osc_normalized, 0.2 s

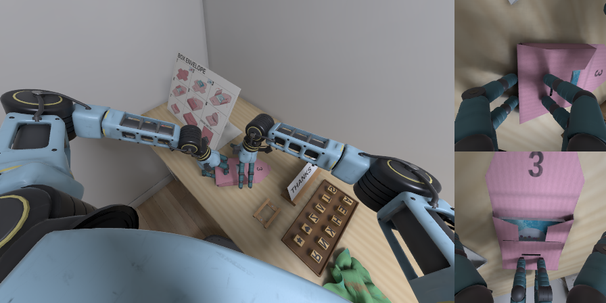R 430 72 41, -9 19 -98, -89 -45 -1, 112, tips 19 -94 113, 19 94 113, -19 94 113, -19 -94 113. L 391 149 27, 14 -31 -94, 40 -85 34, 34, tips 19 25 131, 19 -25 131, -19 -25 131, -19 25 131. Base. Camera 122 24 586, 54 18 -82, 31 -95 0

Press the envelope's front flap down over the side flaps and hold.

[0.020, -0.046, 0.090, 0.000, 0.000, 0.000, -1.00, 0.000, 0.000, 0.000, 0.000, 0.000, 0.000, 0.000, 0.000, 0.000, 0.000, 0.000, 0.000, 0.000, 0.000, 0.000, 0.000, 0.000, 0.000, 0.38, 0.000, 0.000, 0.000, 0.000, 0.000, 0.000, 0.000, 0.000, 0.000, 0.000, 0.000, 0.000, 0.000, 0.000, 0.000]
